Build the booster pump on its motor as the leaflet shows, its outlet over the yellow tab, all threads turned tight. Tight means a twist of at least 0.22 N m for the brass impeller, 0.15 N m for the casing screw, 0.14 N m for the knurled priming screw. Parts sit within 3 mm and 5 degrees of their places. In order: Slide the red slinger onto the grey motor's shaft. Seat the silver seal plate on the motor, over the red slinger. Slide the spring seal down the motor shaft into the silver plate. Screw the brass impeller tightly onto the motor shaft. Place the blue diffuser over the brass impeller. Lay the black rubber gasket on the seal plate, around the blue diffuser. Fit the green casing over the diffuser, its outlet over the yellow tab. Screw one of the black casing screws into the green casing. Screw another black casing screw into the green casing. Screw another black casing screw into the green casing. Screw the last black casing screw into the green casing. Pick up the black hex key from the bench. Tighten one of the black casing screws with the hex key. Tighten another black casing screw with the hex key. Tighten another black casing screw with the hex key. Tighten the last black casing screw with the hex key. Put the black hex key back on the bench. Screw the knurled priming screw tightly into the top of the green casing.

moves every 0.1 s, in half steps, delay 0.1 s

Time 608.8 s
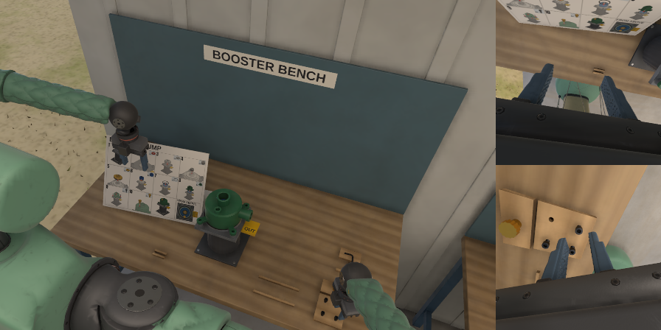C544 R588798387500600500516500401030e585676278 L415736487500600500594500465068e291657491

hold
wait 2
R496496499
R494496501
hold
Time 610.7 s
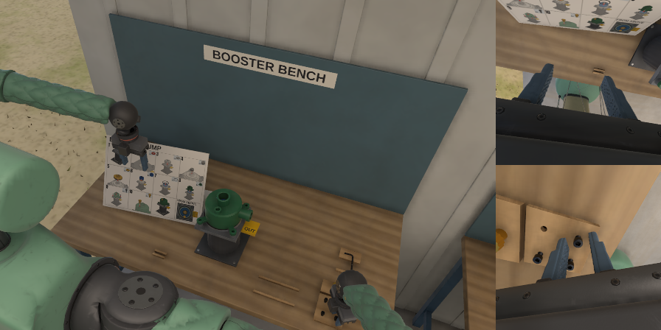C544 R587808386500600500516500401030e587679284 L415736487500600500594500465068e291657491

hold
hold
hold
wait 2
R498480499
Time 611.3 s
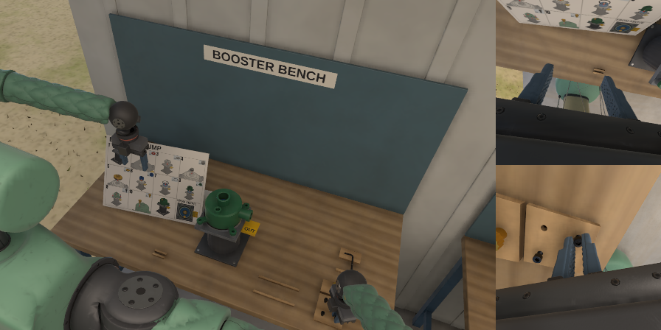C544 R587808387500600500516500401012e587679284 L415736487500600500594500465068e291657491

R497462501
R488442504500494500500
R473432511500488500500
R449432528500476500500
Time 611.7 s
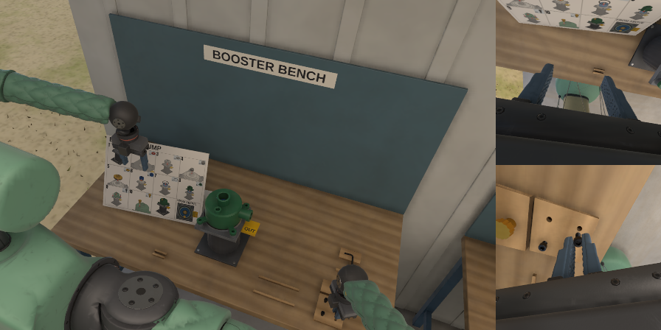C544 R586800387500600500519500402012e586677281 L415736487500600500594500465068e291657491

R427438542500464500500
R416442549500456500500
R413444549500456500500
R413444549500458500500
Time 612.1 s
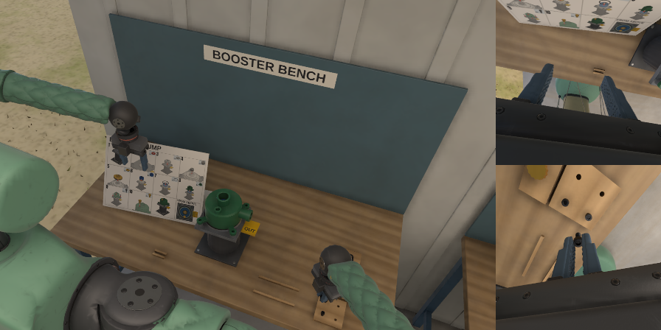C544 R571788396500600500544500410012e587677282 L415736487500600500594500465068e291657491

R412440551500458500500
R414442548500458500500e516502565 Le506502502
R414442548502458501500
R407436555502452501500
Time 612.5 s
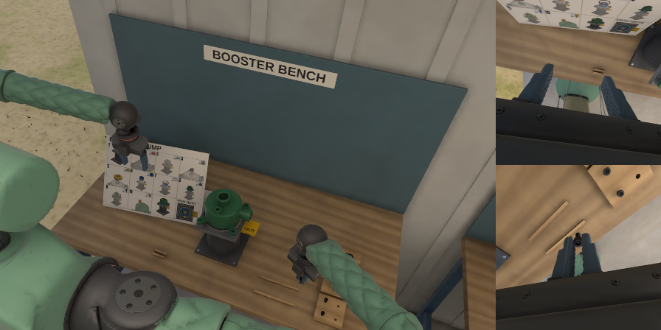C544 R555777405500600500567500426012e589678291 L415736487500600500593500465068e291657491

R405438554500452500500
R414446548500458500500
R414442548500458500500
R413442549500458500500e511488604
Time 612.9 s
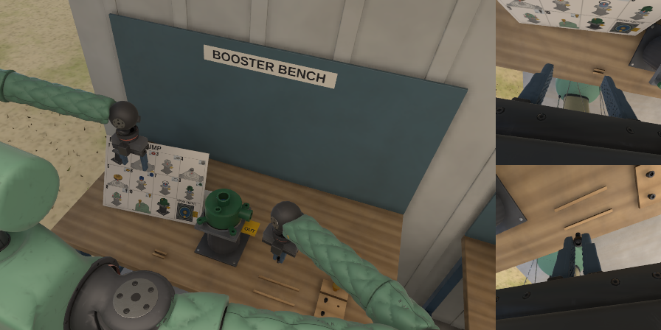C544 R535765417500600501588500453012e592678306 L415736487500600500594500465068e291657491

R413442549500458500500
R413442549500458500500
R410442550500456500500
R413442549500456500500
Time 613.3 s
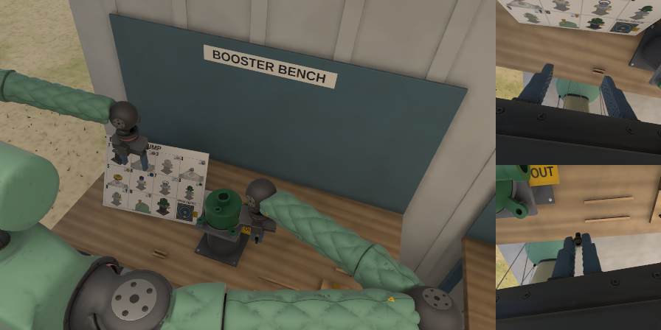C544 R517753427500600500598500482012e593675326 L415736487500600500594500465068e291656491

R413444549500456500500e489478619 Le508502503
R412448551500456500500e485476621
R406454552500456500500e477478629 Le505508503
R406468552500456500500e467486630
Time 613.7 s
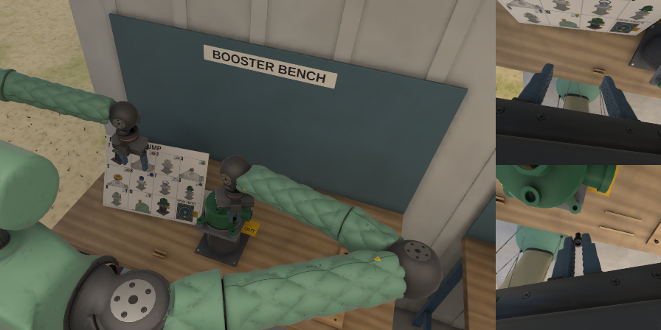C544 R499742438500600500599500515012e591671350 L415736487500600500593500465068e291656491

R405482554500454500500e464492626
R404496555500452500500e455500629
R409520551502454501500e451508621
R435558535502464501500
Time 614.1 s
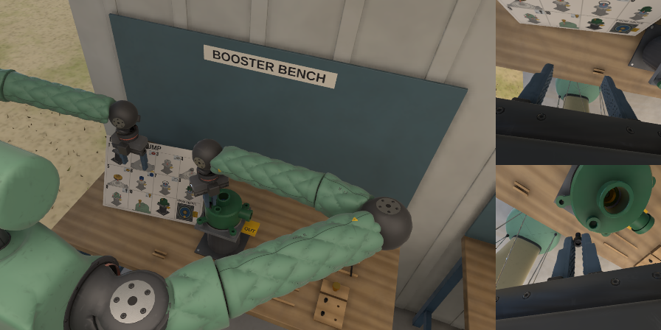C544 R480741450501600500589500546012e583668376 L415736487500600500593500465068e291656491

R458576522502474501500
R481576506
R496552499500496500500
R502522497
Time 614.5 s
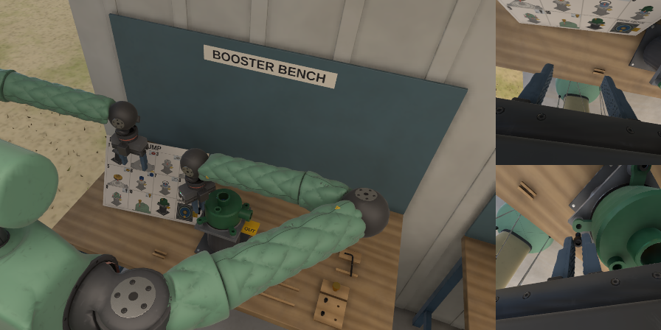C544 R472755454500600500580500560012e577675389 L415736487500600500593500464068e291656491

hold
R499498497
hold
hold
hold
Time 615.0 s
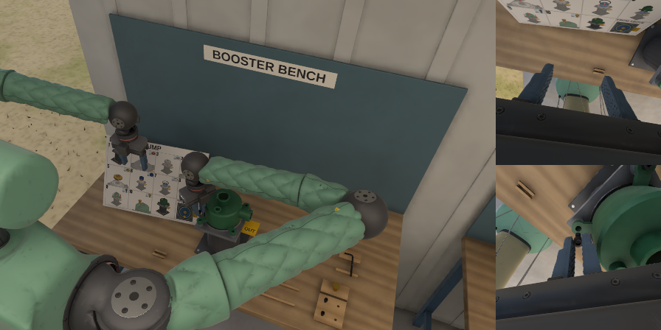C544 R472757454500600500580500560012e577677389 L415736487500600500594500465068e291656491

R501498498
R502498497
hold
hold
hold
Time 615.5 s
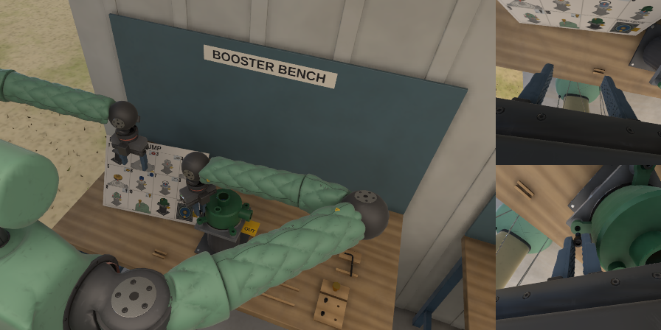C544 R472757454500600500580500560012e577677389 L415736487500600500594500465068e291656491

R498506499
R498514499
R499520497502500501500
R499520497
R499522497
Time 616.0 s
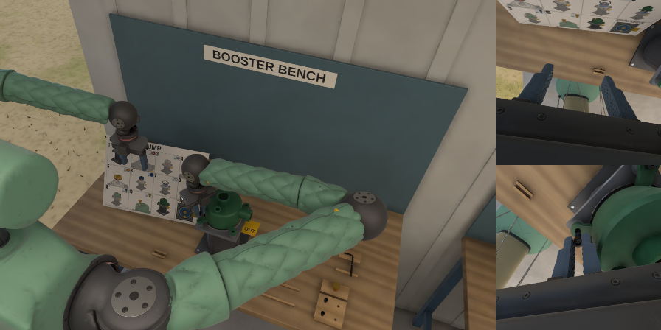C544 R472760454500600500580500560012e577679389 L415736487500600500594500465068e291656491

R498520499
R499516497
R499512497e494506508
hold
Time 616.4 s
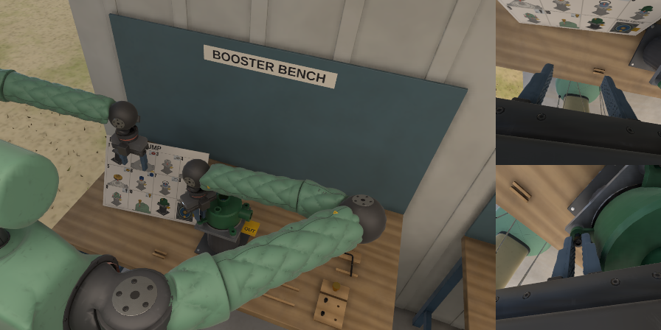C544 R472765454500600500580500560012e577681389 L415736487500600500594500465068e291656491

hold
hold
hold
R499502497
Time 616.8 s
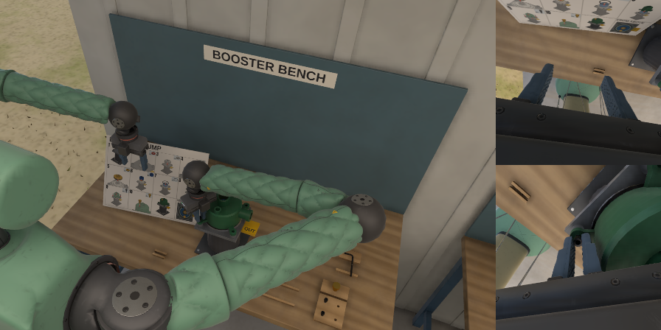C544 R472765454500600501580500560012e577681390 L415736487500600500594500465068e291656491

R499504497500506500500
R500502500500546500500
R500500500500588500500
R500500500500610500500e497524501
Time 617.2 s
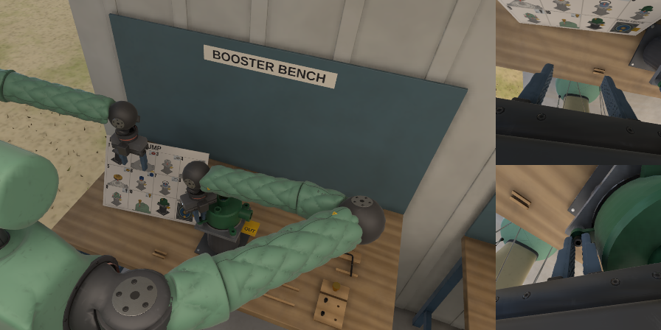C544 R472766454500600500591500542012e577682389 L415736487500600500594500465068e291656491

R500500500500616500500
R501500498500616500500
R501500498500616500500e501524496
R501500498500614500500
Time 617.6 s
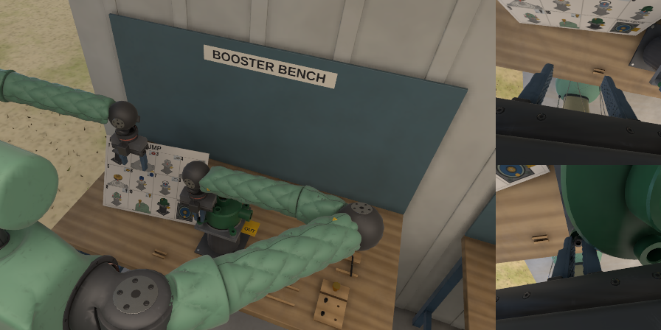C544 R472766454500600500593500463012e577687388 L415736487500600500594500465068e291656491

R501500498500618500500
R501500498500618500500
R501500498500618500500e497526498
R501500498500614500500
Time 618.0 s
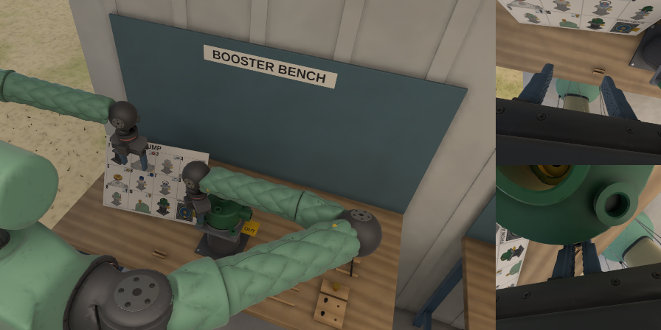C544 R472766454499600500535500406012e577692387 L415736487500600500594500465068e291656491

R501500498500616500500
R502500497500618500500e495530497
R502500497500614500500
R502500497500614500500
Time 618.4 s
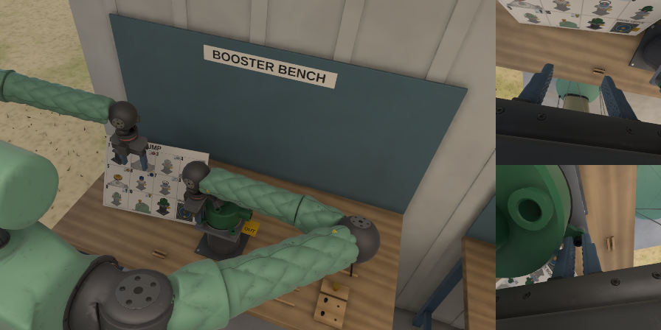C544 R472766454500600501455500411012e577697385 L415736487500600500594500465068e291656491

R502500497500618500500e495528497
R501500496500616500500
R501500496500616500500
R501500496499614502500e494524498
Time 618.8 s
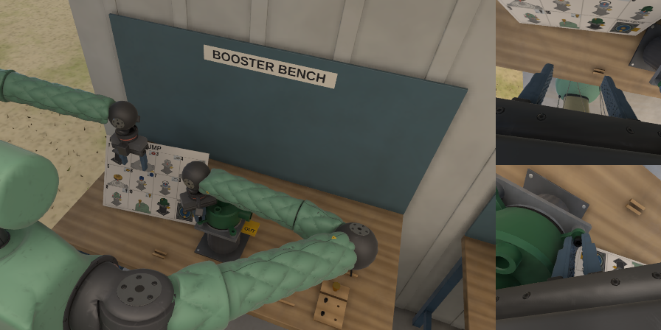C544 R472766454500600501404500474012e576702384 L415736487500600500594500465068e291656491

R501500496499616502500
R501500496501614498500
R501500496503612495500
R499500497506610495500
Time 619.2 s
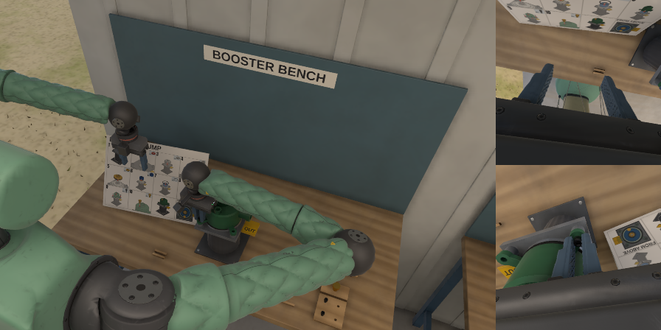C544 R472766454501600502415500552012e576707383 L415736487500600500594500465068e291656491

R499500497506608495500e487528508
R499500497508610496500
R499500497511612495500
R499500497509580497500
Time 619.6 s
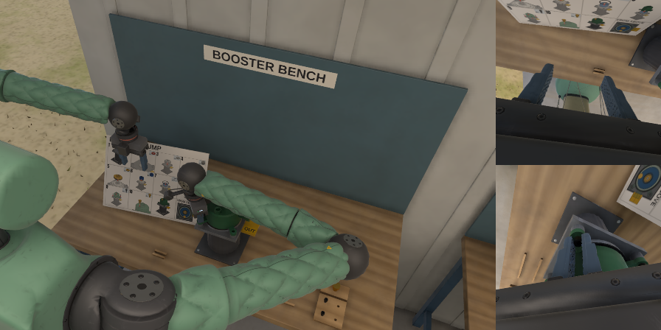C544 R472766454507600504476498597012e573713383 L415736487500600500594500465068e291656491

hold
R499500497502508501500
hold
R499500497500502500510
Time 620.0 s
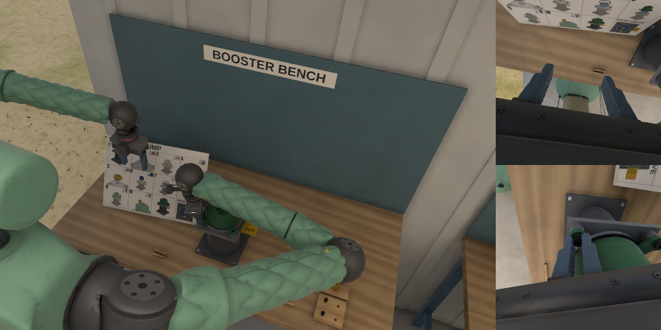C544 R472766454509599505502495600012e572717383 L415736487500600500594500465068e291656491

R498500499500500500506
hold
hold
R499498497500498500500
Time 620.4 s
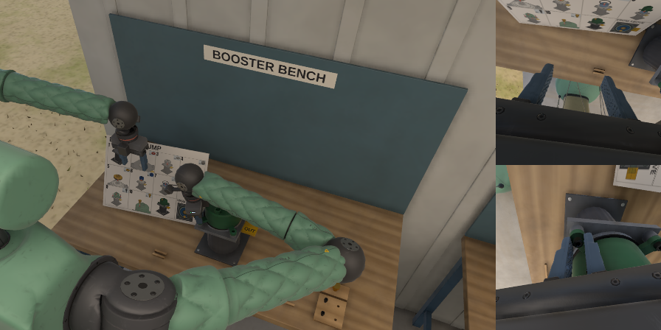C544 R472767454509599504502495600018e572717383 L415736487500600500594500465068e291656491

R499496497498464499500e503482507
R499496497495422497500
R499496497491396496500
R499498497489390495500
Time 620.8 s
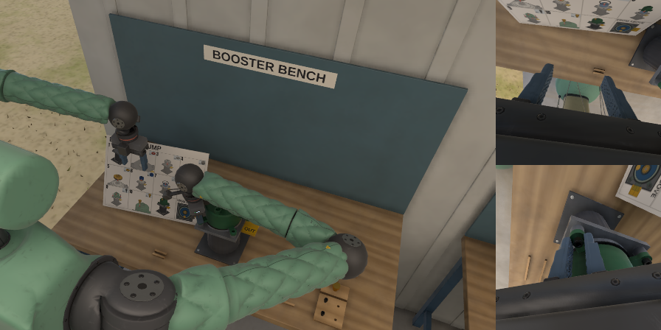C544 R472767454509599505466498594018e573714384 L415736487500600500594500465068e291656491

R501496498489390495500e504462515
R501496498490388493500
R499496497489388495500
R499498497489388495500e501470513
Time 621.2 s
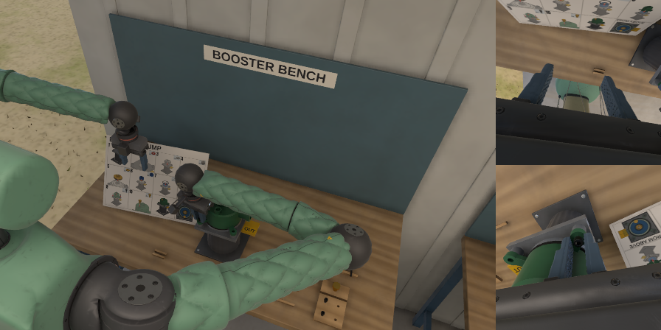C544 R472767454510599505409507541018e574706386 L415736487500600500594500465068e291656491

R498498499491390496500
R499498497491390496500e501466513
R499498497489388495500
R501494498489390495500
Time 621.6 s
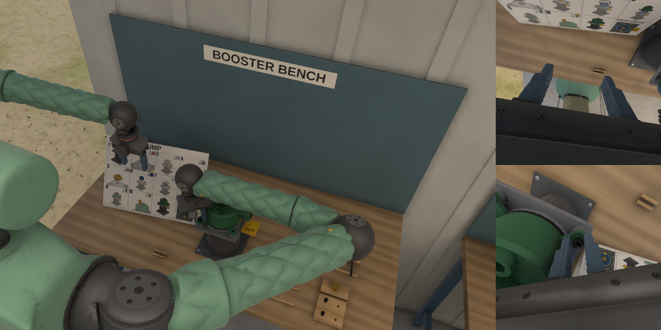C544 R472767454509599505408511463018e575699388 L415736487500600500594500465068e291656491

R498496499489388495500e497470515
R499498497491390496500
R501496498491390496500
R499498497489392495500e498470513
